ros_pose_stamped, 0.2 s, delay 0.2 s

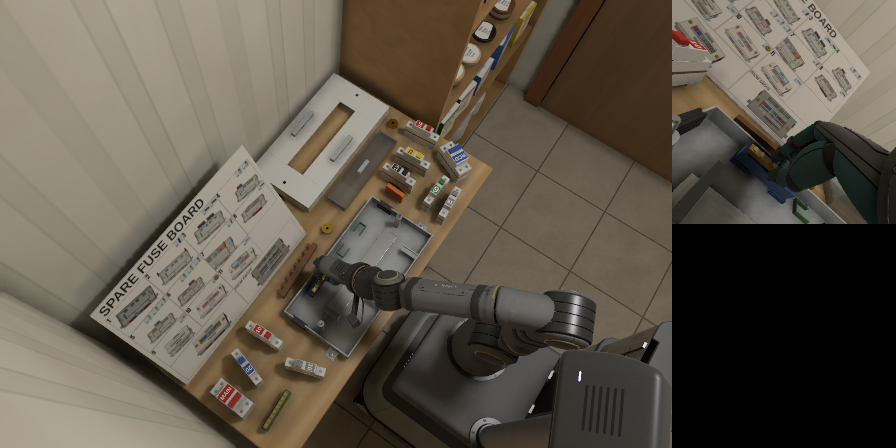R 432 105 47, 22 2 -98, 97 -6 22, 4, tips 12 29 105, 20 45 106, 6 47 106. Base. Camera 221 409 1290, 19 -31 -93, -81 -58 3
pose: {position: {x: 0.4318, y: 0.1051, z: 0.0472}, orientation: {x: 0.722, y: 0.684, z: 0.085, w: 0.069}}
gripper: {position: 0.0040}
thumb: {thumb_x: 0.0124, thumb_y: 0.0292, thumb_z: 0.1047}
index: {index_x: 0.0204, index_y: 0.0450, index_z: 0.1059}
middle: {middle_x: 0.0059, middle_y: 0.0466, middle_z: 0.1057}
base: {forward: 0.0000, left: 0.0000, turn_left: 0.000}

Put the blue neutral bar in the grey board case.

pose: {position: {x: 0.4386, y: 0.1050, z: 0.0433}, orientation: {x: 0.724, y: 0.689, z: 0.027, w: 0.014}}
gripper: {position: 0.0000}
thumb: {thumb_x: 0.0137, thumb_y: 0.0392, thumb_z: 0.1021}
index: {index_x: 0.0187, index_y: 0.0392, index_z: 0.1037}
middle: {middle_x: 0.0054, middle_y: 0.0428, middle_z: 0.1039}
base: {forward: 0.0001, left: 0.0001, turn_left: 0.000}
